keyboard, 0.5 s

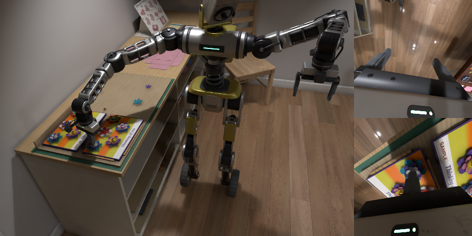R -442 882 931, 0 100 0, -85 0 53, 0. L 482 600 847, 0 100 0, 96 0 -29, 110. Base. Camera 949, -3 63 77, 100 4 0

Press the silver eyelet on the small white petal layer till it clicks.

R> f22
